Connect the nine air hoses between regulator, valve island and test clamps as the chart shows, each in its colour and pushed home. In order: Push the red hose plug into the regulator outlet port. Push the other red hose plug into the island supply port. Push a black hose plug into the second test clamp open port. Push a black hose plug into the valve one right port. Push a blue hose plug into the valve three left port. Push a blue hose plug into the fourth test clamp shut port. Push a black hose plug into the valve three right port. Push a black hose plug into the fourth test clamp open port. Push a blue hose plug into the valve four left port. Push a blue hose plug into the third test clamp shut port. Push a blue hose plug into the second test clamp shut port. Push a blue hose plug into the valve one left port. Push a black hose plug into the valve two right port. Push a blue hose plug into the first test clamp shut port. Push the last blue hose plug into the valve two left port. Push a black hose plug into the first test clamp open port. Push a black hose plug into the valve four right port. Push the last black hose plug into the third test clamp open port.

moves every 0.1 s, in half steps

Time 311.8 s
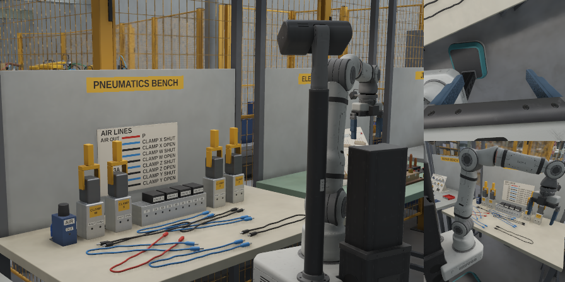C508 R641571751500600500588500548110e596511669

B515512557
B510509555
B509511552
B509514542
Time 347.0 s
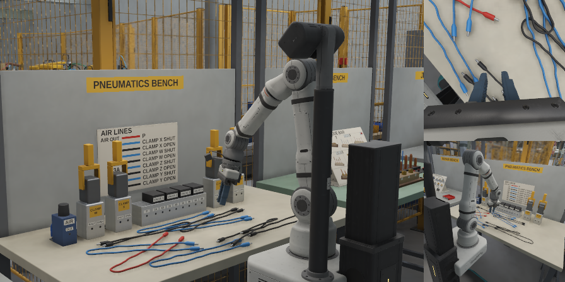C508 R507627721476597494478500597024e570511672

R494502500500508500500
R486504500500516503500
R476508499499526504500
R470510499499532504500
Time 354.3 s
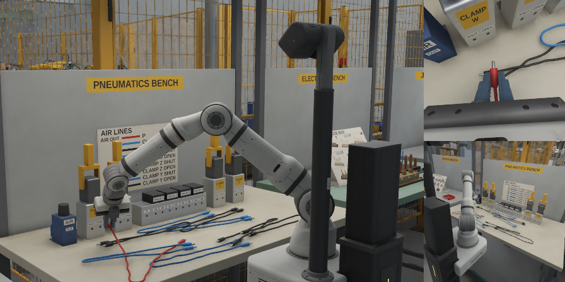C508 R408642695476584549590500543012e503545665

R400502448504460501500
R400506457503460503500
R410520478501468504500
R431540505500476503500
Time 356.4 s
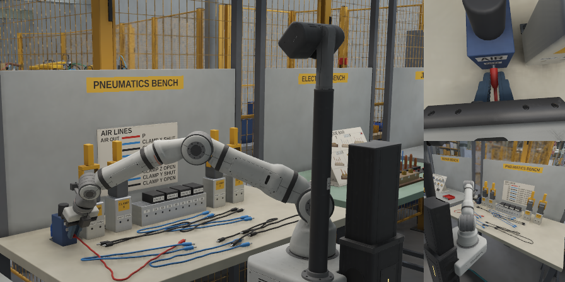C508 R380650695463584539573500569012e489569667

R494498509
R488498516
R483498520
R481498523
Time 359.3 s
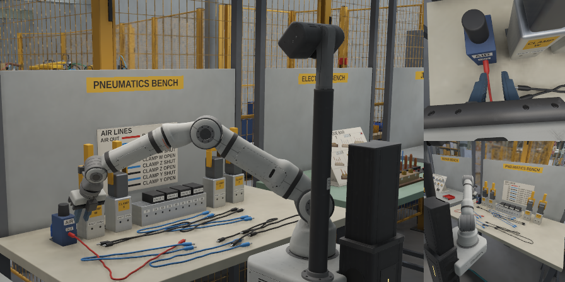C508 R390635693467584543579500562024e496556665

R612488514499536499500
R616496515499538499500
R618502516499540499500
R618500516499540499500
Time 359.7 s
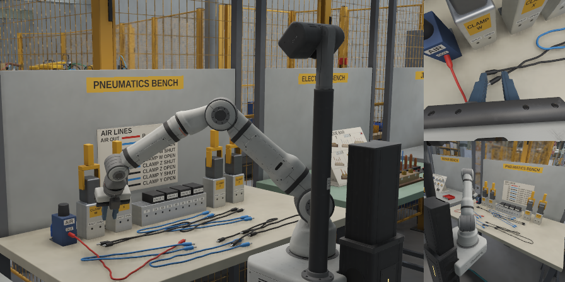C508 R414634696479585549592501538024e507541664

R618500516497540497500
R618500516497538497500
R618500516499538499500
R618500516499540499500
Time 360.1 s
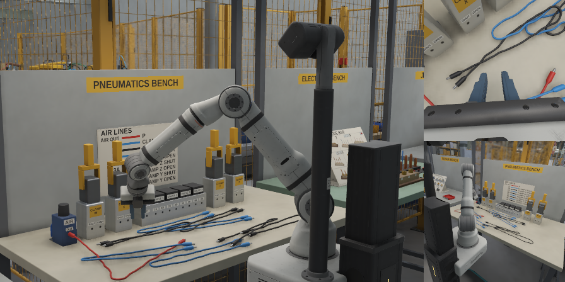C508 R439634700493585551599501512024e517532665

R618502516499540499500
R615502516497538500500
R608500515499536499500
R596498512499532499500
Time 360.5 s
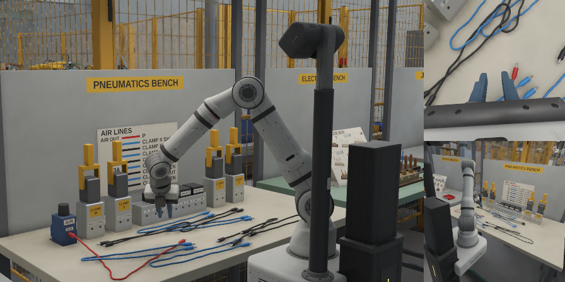C508 R462634703507586550599501486024e528525666

R572500509499526499500
R548500508499518499500
R524502504
hold
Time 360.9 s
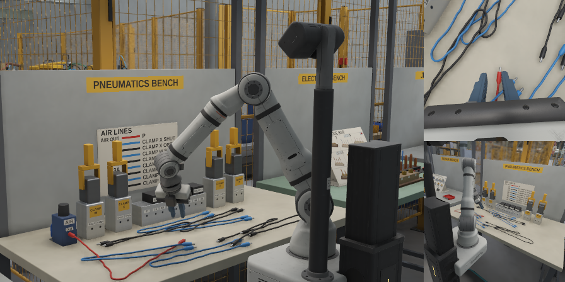C508 R470634704512587549597500476024e532522667

hold
R500498500
R500500500500502500500
R501508496500508500500
R501520490500514500500
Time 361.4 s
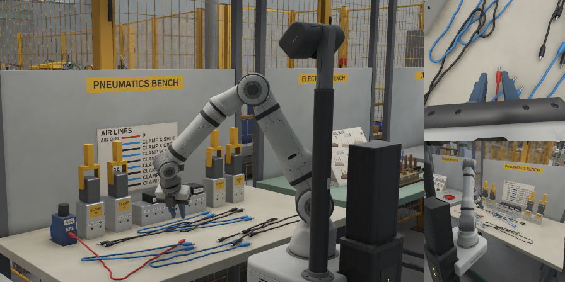C508 R471635703514587548596500472024e532522667

R500532483500520500500
R501536482500524500500
R501532484500522500500
R501522490500516500500
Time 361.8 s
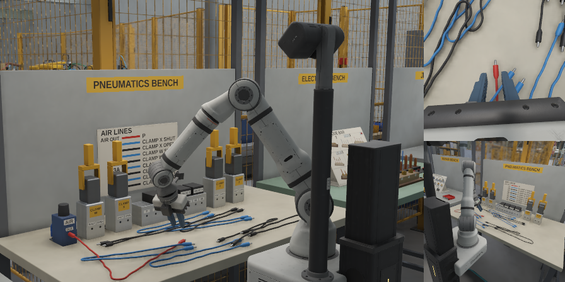C508 R471642700521586546591500458024e525526667

R500510494
hold
R501500499
hold
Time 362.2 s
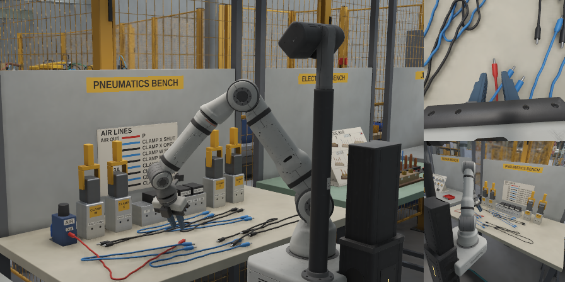C508 R471643700522586545590500456024e524527667

R501502501
R502514507
R503528514499500501500
R506546520
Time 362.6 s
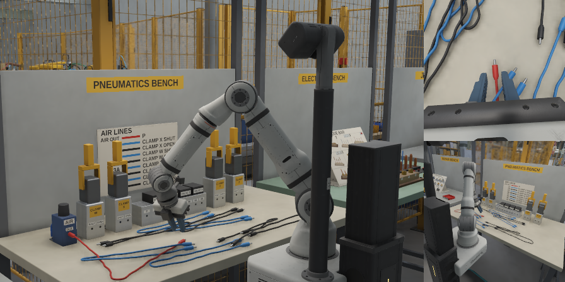C508 R471647702521587545590500456024e522528668

R507556521
R504552513
R500540506
R501528501
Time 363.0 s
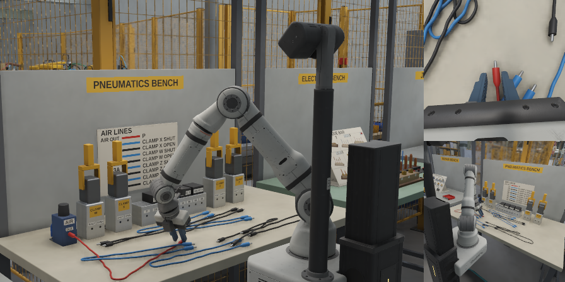C508 R472657704522587545590500456024e517533670

R500520500
R500512500
hold
hold
R500506500499500499476
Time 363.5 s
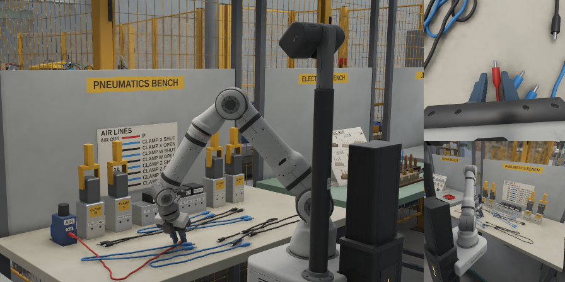C508 R472658704521587545590501456024e515534670

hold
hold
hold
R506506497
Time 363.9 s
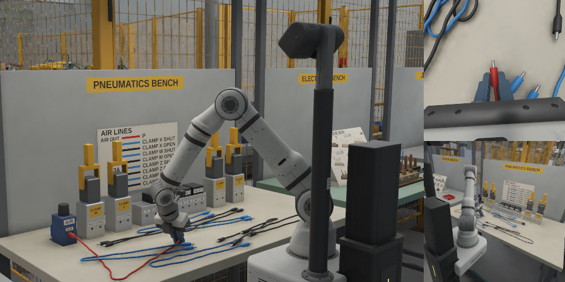C508 R471658704521587545590501456013e515534670

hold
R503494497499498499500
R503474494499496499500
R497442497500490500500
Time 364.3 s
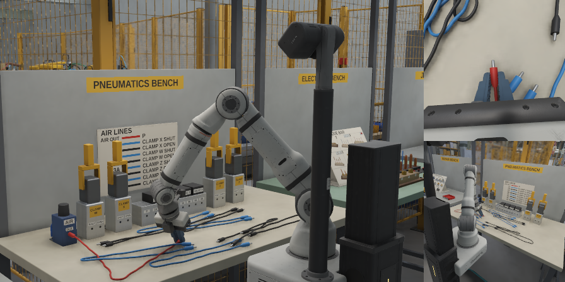C508 R472656704521587545591500458012e517533670

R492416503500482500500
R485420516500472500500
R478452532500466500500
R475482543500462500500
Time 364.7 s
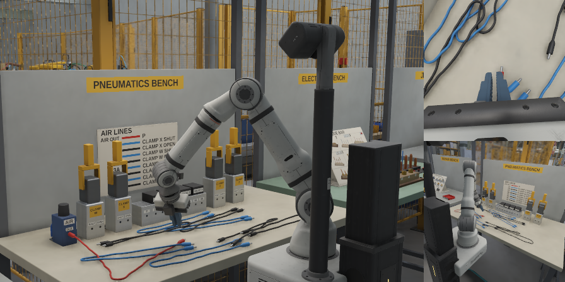C508 R469642707512587548597500475002e527526669

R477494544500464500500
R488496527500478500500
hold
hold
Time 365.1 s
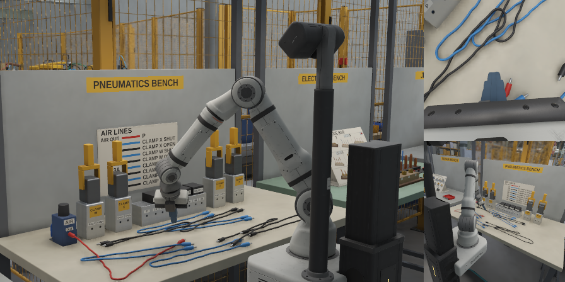C508 R466641713504587549600500492000e528525671

R500500500500500500524
hold
hold
hold
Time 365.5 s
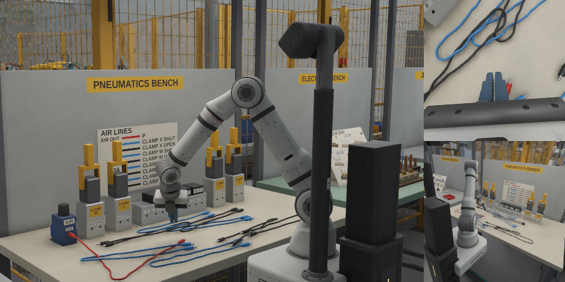C508 R466641713504587549600500492007e528525671

hold
hold
hold
R503500494500506500500
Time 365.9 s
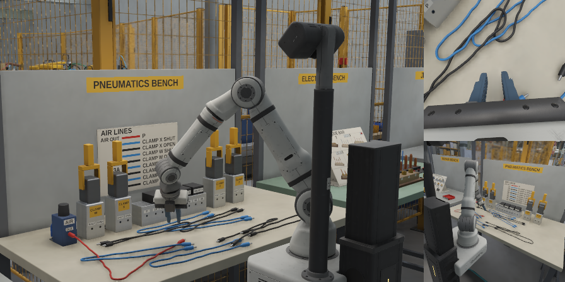C508 R466641713504587549600500492024e528525671

R504500487500512500500
R507502479500518500500
R508504472501524499500
R511504469501530499500
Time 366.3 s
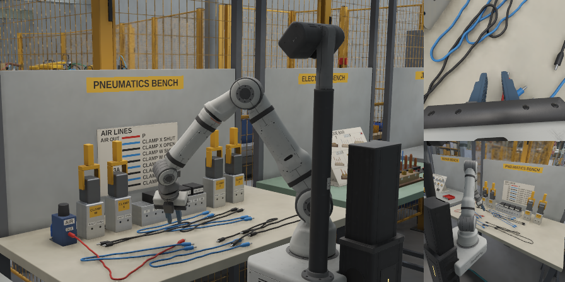C508 R467642709510587548598500479024e526526670

R509504467500532500500
R509504470501530501500
R509504473501526499500
R507502479501518499500
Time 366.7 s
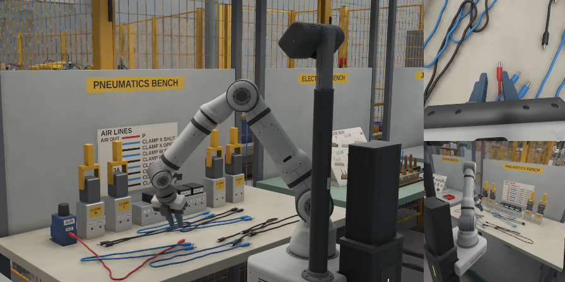C508 R469643702521586546591500459024e523528668

R505500486500512500500
R504500493
hold
hold
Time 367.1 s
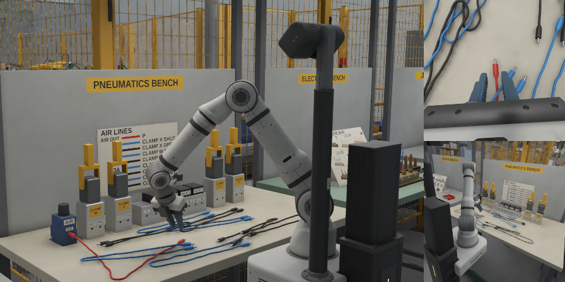C508 R470643700523586545589500454024e523528667

R503514506500502500500
R504530513
R507548518499502501500
R509556520499502501500
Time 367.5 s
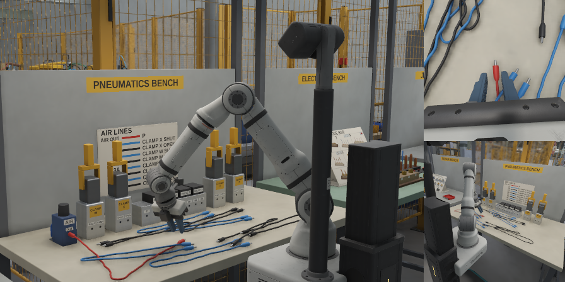C508 R470649703523587544588500453024e520530669

R507552513
R501542504
R501530499
R501520499500500500500
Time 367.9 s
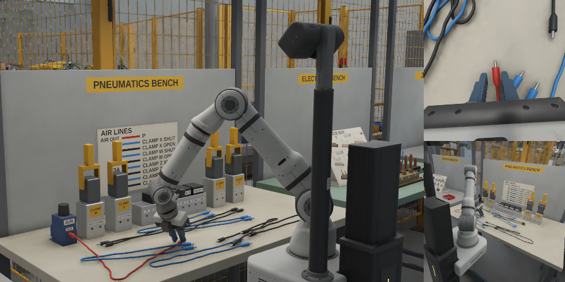C508 R471658704523587544588500453024e515534670

R500510500
R500506500
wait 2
R500506500499500499476
hold
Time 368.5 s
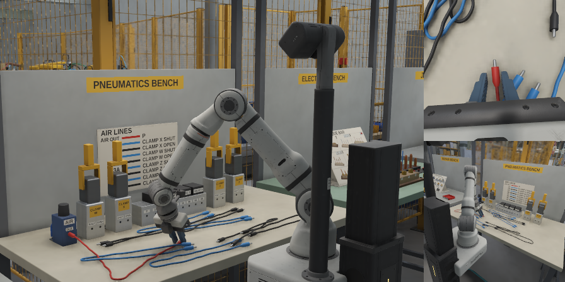C508 R471658704524587544588500452024e514535670

hold
hold
hold
hold
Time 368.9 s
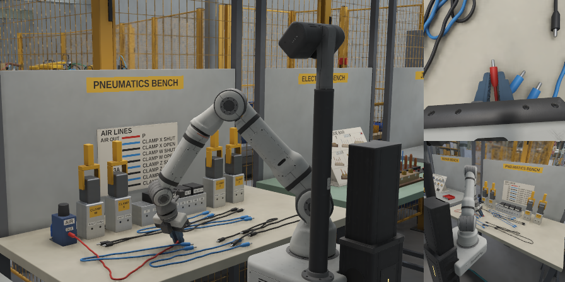C508 R471658704523587544588501453013e514535670

R504496499
R503476497499496499500
R497448497500490500500
R492420500500484500500
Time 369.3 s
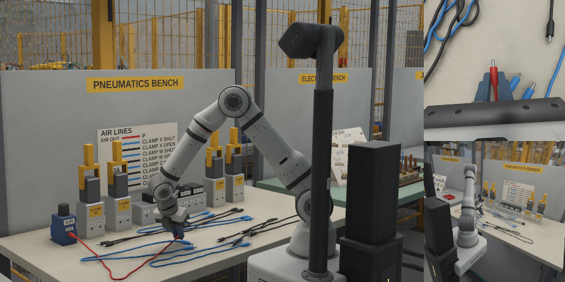C508 R471651704521587545590500457012e518532670

R485422510500476500500
R481446526500468500500
R478476537500464500500
R478490543500462500500
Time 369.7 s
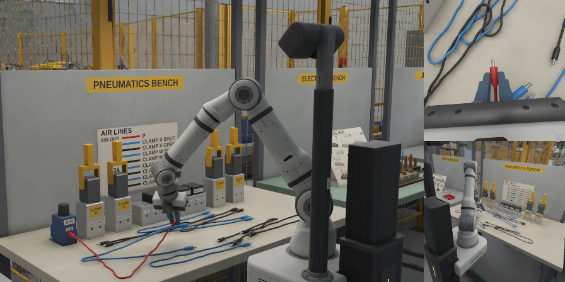C508 R467642709511587548598500478012e526526670

R478498543500462500500
R478498543500462500500
R478500543500462500500
R478500543500462500500
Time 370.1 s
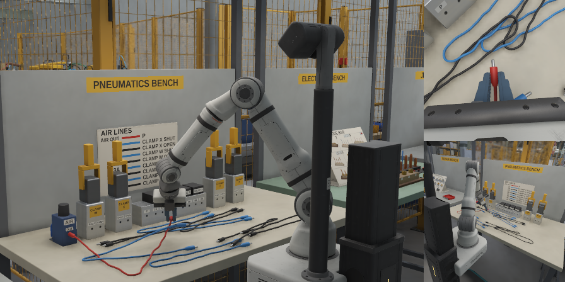C508 R462642719497587549600499506012e528525673

R478500543501464501500
R478498543501464501500
R478498543500462500500
R478498543499462501500
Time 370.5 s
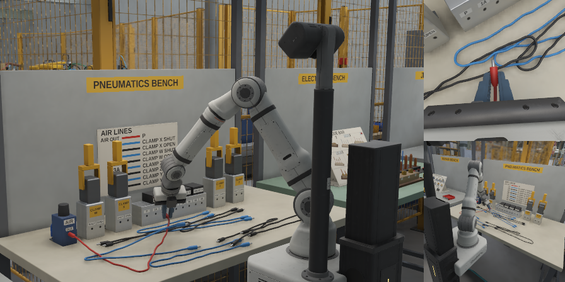C508 R457641728484587547595499533012e529525678

R478500543500462500500
R478500543500462500500
R475504543500464500500
R473510546499464501500
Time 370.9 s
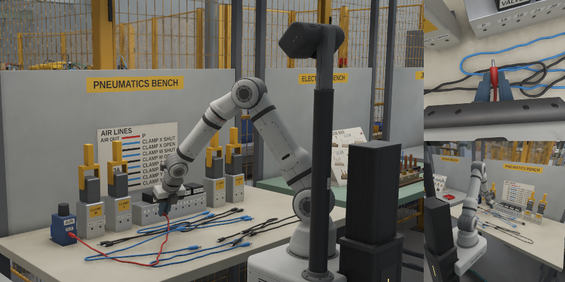C508 R452642737472587541583500556012e530526684

R470524546500470500500
R467538543501478501500
R468542536501486501500
R474528530
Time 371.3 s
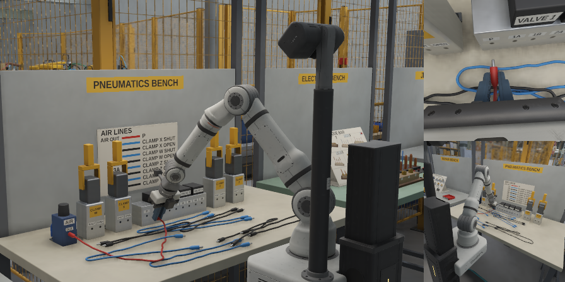C508 R446650745466587537574500568012e524532691

R482512519500496500500
hold
R499500501
hold
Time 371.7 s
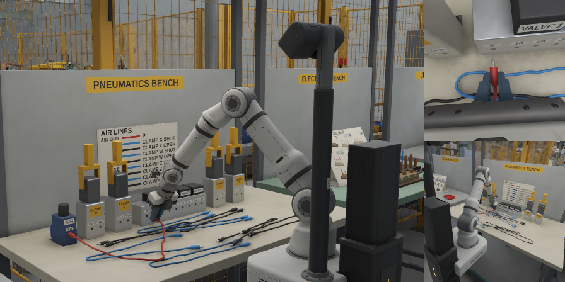C508 R444650747466587537573500569012e522535693

hold
hold
R494498509
R488496519501502501500
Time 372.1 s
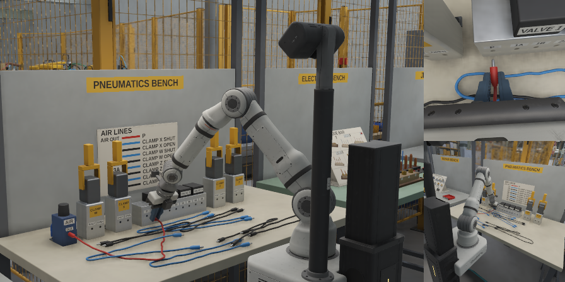C508 R443650748466587537573500569012e522535694

R485496521
R486498517
R487498513
R489500512
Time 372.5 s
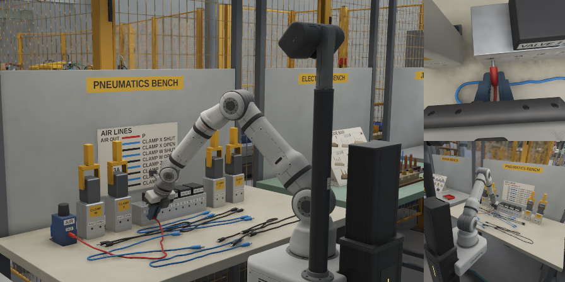C508 R440650751466586537573500568012e521537695

R493498510
hold
hold
hold
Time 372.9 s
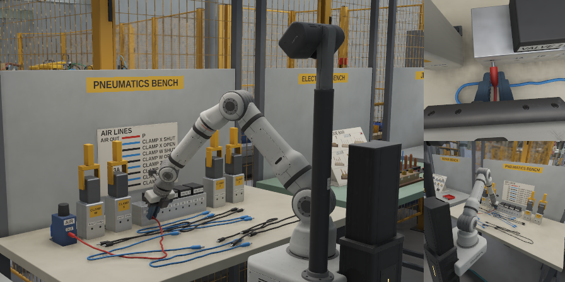C508 R440650751466587537573500568012e520537696

R490500513
R485500519
R483500520
R482500522
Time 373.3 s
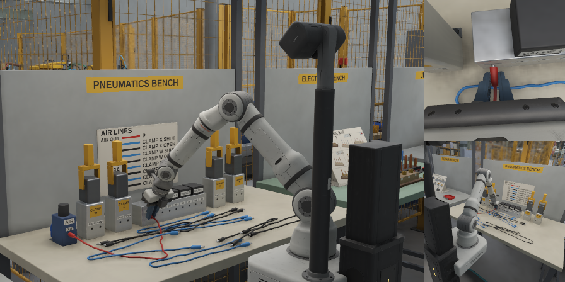C508 R439650753466587536573500568012e519538696

R482500522
hold
hold
hold
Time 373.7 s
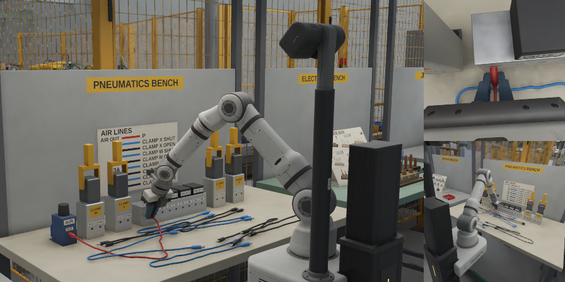C508 R439650753467587536573500568012e519539697

hold
R496498507
R503498500
R504498499
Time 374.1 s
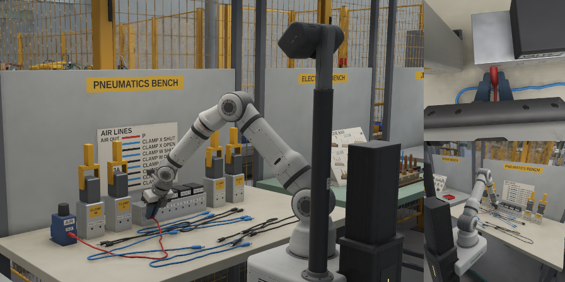C508 R439650753466586537573500568012e520538696

R504498499
hold
R504498499
R504498499500500500512
hold
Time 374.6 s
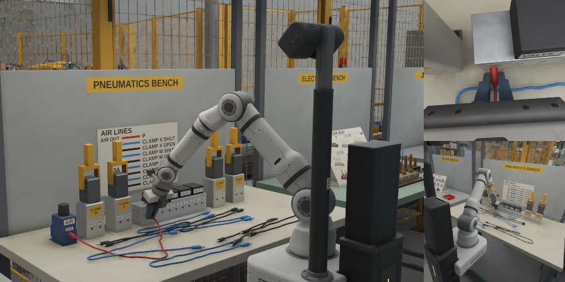C508 R439650753465586537573500568012e520538696

hold
hold
R501496499
R504480496
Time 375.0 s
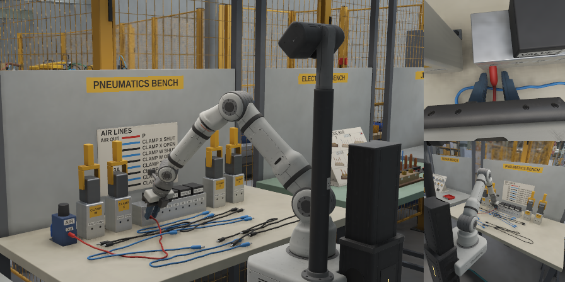C508 R439650753465586537573500568024e520538696

R507458490
R510434479500496500500
R507424470500490500500
R492444462500480500500
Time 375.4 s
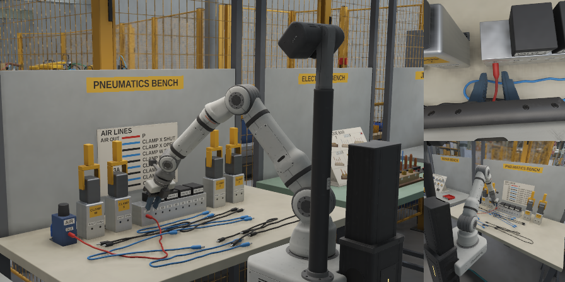C508 R441638749464586536571500571024e526531692

R478478457500470500500
R467504454500462500500
R464508454500460500500
R465508453500462500500
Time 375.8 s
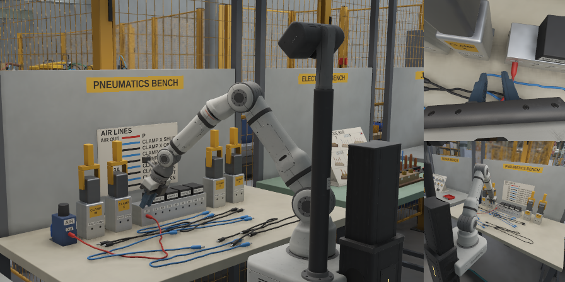C508 R435636740457586526551500586024e527530689

R465510453500462500500
R465510455500460500500
R465508455500460500500
R465508453499460499500
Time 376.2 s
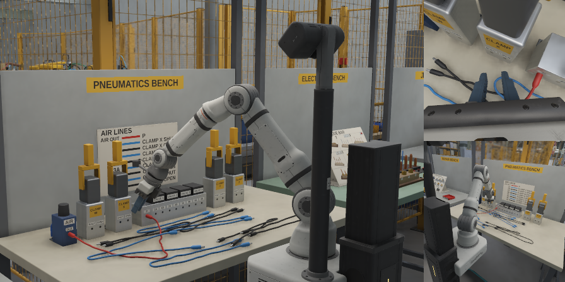C508 R428638730451586513526500597024e524532689

R467510451499460499500
R465508453500460500500
R467510454500462500500
R465510453500462500500
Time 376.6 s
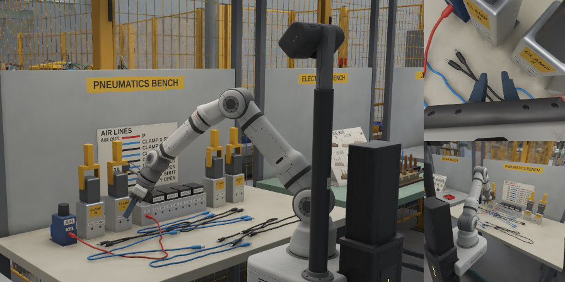C508 R420640720450587499498500600024e519536689

R465508453500462500500
R467508454500460500500
R468508455500462500500
R470510457499464501500
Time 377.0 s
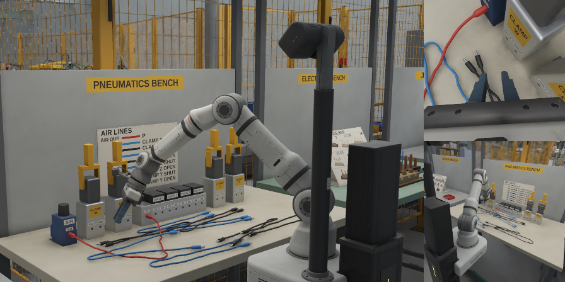C508 R413642710452587486470500596024e513540689

R472508462499468501500
R480504472500476500500
R486502480500484500500
R494500489
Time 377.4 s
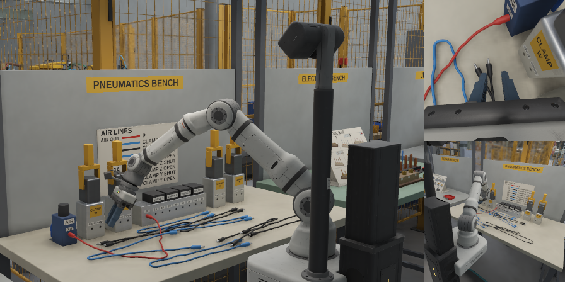C508 R409643704456587477453500589024e509545689

hold
hold
R500500500
R500500500501500499500
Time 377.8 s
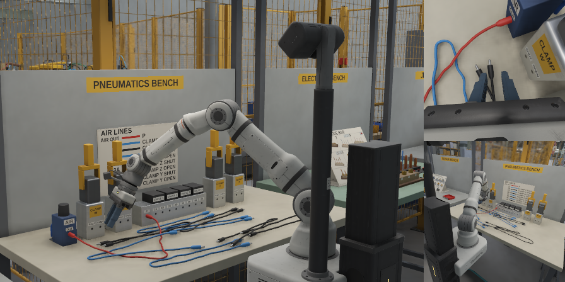C508 R408643703456587477453500588024e509545689

R499502499507500498500
R497504497514498500500
R499506496524498501500
R497508497533500504500
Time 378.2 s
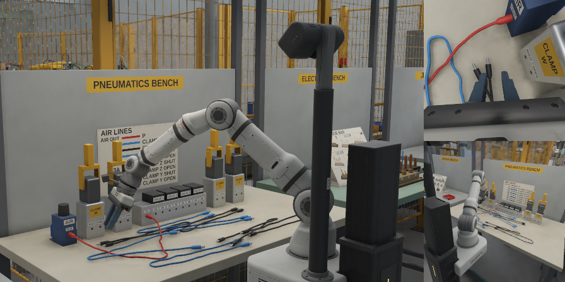C508 R408644703456589487452489587024e509544686

R496508493538502504500
R496508493538502504500
R494508494537502502500
R494508494537504502500
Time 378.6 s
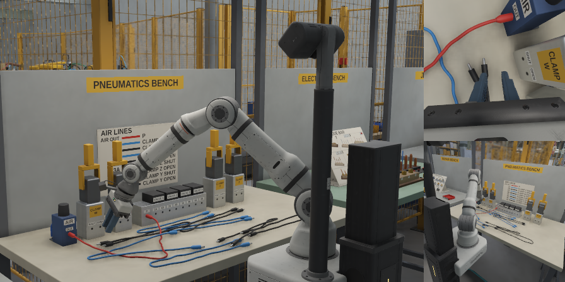C508 R407646702454588512454465581024e509542679

R496510493535504504500
R496508493534504505500
R496510496533506504500
R496514496531506505500
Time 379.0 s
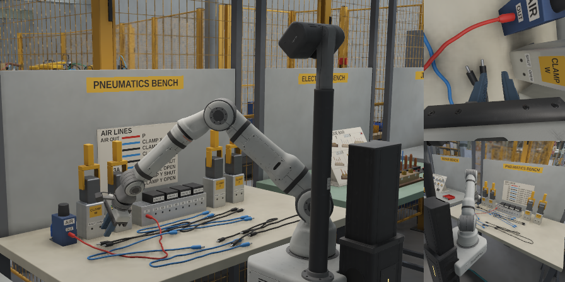C508 R406648701453581534458445572024e507543672

R496522496524504504500
R497528500
R500524497504502501500
R507518493
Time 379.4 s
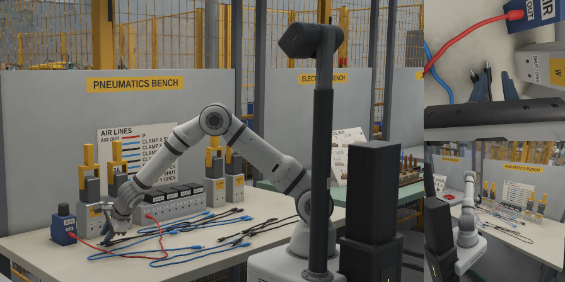C508 R406654700452577542460438568024e503546669

R508508486499500501500
R510504487496498499500
R504504493489498497500
R500504500483496497500
